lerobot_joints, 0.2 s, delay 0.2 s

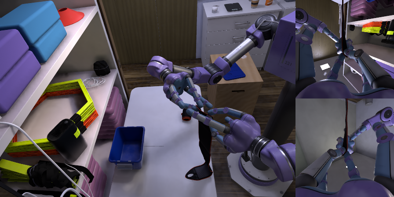R joints 55 10 72 134 -124 -52, 696 -88 554, 0 98 -18, -66 14 74, 0, tips 0 -10 182, 115 0 177, -1 8 183, -116 0 177. L joints 54 -1 74 120 -119 -53, 695 -15 553, 0 -98 -19, 66 15 -74, 0, tips 0 10 180, 115 0 177, 0 -9 180, -116 0 176. Camera 1078 303 1140, -30 -66 -69, -83 54 -15
{"right_j1.pos": 54.8, "right_j2.pos": 10.1, "right_j3.pos": 71.6, "right_j4.pos": 134.2, "right_j5.pos": -123.8, "right_j6.pos": -52.2, "right_grip.pos": 0, "right_thumb_x.pos": 0.0, "right_thumb_y.pos": -9.9, "right_thumb_z.pos": 181.9, "right_index_x.pos": 115.2, "right_index_y.pos": 0.1, "right_index_z.pos": 176.9, "right_middle_x.pos": -0.7, "right_middle_y.pos": 8.3, "right_middle_z.pos": 183.0, "right_ring_x.pos": -115.7, "right_ring_y.pos": -0.3, "right_ring_z.pos": 177.2, "left_j1.pos": 54.3, "left_j2.pos": -1.2, "left_j3.pos": 73.8, "left_j4.pos": 120.5, "left_j5.pos": -119.2, "left_j6.pos": -53.3, "left_grip.pos": 0, "left_thumb_x.pos": 0.0, "left_thumb_y.pos": 9.5, "left_thumb_z.pos": 180.0, "left_index_x.pos": 115.0, "left_index_y.pos": -0.2, "left_index_z.pos": 176.7, "left_middle_x.pos": -0.4, "left_middle_y.pos": -9.4, "left_middle_z.pos": 180.0, "left_ring_x.pos": -116.0, "left_ring_y.pos": -0.4, "left_ring_z.pos": 176.5}

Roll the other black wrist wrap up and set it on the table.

{"right_j1.pos": 55.1, "right_j2.pos": 9.9, "right_j3.pos": 70.0, "right_j4.pos": 134.2, "right_j5.pos": -122.4, "right_j6.pos": -8.7, "right_grip.pos": 0, "right_thumb_x.pos": 0.0, "right_thumb_y.pos": 4.0, "right_thumb_z.pos": 174.3, "right_index_x.pos": 115.0, "right_index_y.pos": 0.1, "right_index_z.pos": 177.1, "right_middle_x.pos": -0.2, "right_middle_y.pos": -9.5, "right_middle_z.pos": 174.2, "right_ring_x.pos": -115.6, "right_ring_y.pos": -0.2, "right_ring_z.pos": 177.3, "left_j1.pos": 54.3, "left_j2.pos": -1.0, "left_j3.pos": 72.3, "left_j4.pos": 120.6, "left_j5.pos": -116.5, "left_j6.pos": -10.3, "left_grip.pos": 0, "left_thumb_x.pos": 0.0, "left_thumb_y.pos": 0.5, "left_thumb_z.pos": 174.9, "left_index_x.pos": 115.0, "left_index_y.pos": -0.2, "left_index_z.pos": 176.6, "left_middle_x.pos": -0.4, "left_middle_y.pos": 4.6, "left_middle_z.pos": 171.9, "left_ring_x.pos": -116.2, "left_ring_y.pos": -0.3, "left_ring_z.pos": 176.6}
